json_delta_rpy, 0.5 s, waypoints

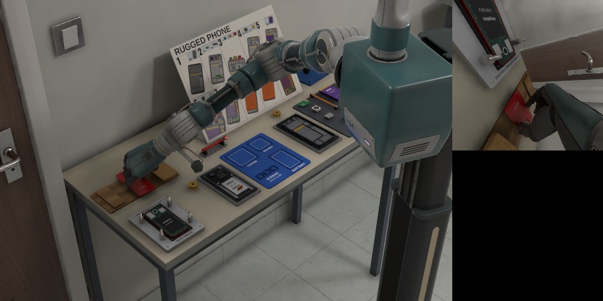R 525 -421 27, 22 -53 -82, 92 40 -1, 21, tips 15 21 124, 15 72 125, 6 43 70, -10 40 62, -21 40 57. Base. Camera 743 1048 1205, -25 -76 -60, -94 33 -2

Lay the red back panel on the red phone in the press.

{"arm": {"position": {"x": 0.1, "y": 0.2, "z": 11.0}, "grip": 0.07, "thumb": {"thumb_x": 0.9, "thumb_y": 12.2, "thumb_z": -2.7}, "index": {"index_x": 1.5, "index_y": -11.7, "index_z": -2.7}, "middle": {"middle_x": 0.0, "middle_y": 0.0, "middle_z": -5.9}, "ring": {"ring_x": 0.2, "ring_y": 1.2, "ring_z": -5.4}, "little": {"little_x": 0.2, "little_y": 0.9, "little_z": -4.1}}}
